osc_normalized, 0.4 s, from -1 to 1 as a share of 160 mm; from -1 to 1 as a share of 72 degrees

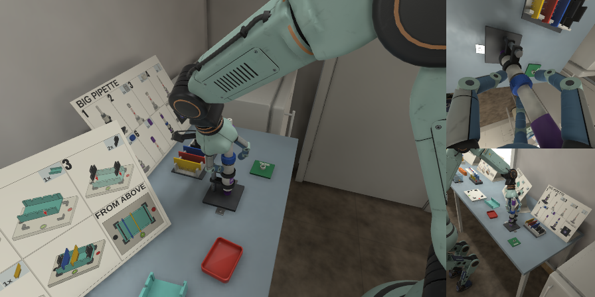R 376 -264 154, -14 -43 -89, -28 -85 45, 54, tips 0 -35 146, 31 18 146, -30 18 146. Camera 246 235 574, 22 -77 -61, -96 -28 1

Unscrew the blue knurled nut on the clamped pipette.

[0.020, -0.015, 0.002, -0.002, 0.002, -0.660, 0.24, 0.000, 0.000, 0.000, 0.000, 0.000, 0.000, 0.010, -0.006, 0.000]
